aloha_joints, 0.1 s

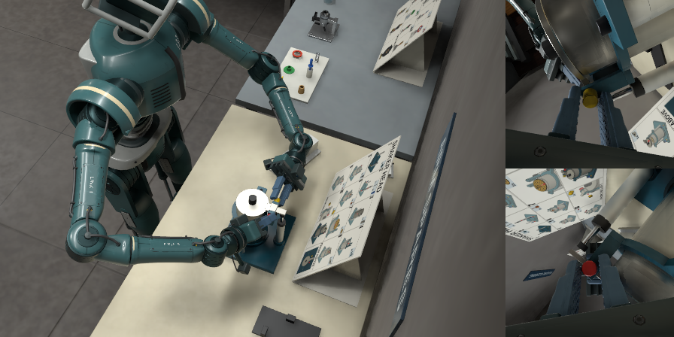R joints 55 66 -77 98 -26 33 34, 499 -189 1033, 37 87 -33, -63 -2 -77, 21. L joints 51 17 -71 70 -28 40 -52, 499 -117 1032, 2 -100 0, 65 2 -76, 21. Torso joints 495. Base. Camera 722 -956 2294, -21 57 -79, 92 38 3
[0.888, 0.305, -1.238, 1.229, -0.487, 0.699, -0.909, 0.19, 0.968, 1.158, -1.343, 1.704, -0.454, 0.580, 0.587, 0.19, 0.495, 0.000, 0.000, 0.000]

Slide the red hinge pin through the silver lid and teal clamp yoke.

[0.892, 0.304, -1.239, 1.224, -0.487, 0.703, -0.905, 0.25, 0.963, 1.158, -1.338, 1.700, -0.449, 0.584, 0.579, 0.26, 0.495, 0.000, 0.000, 0.000]
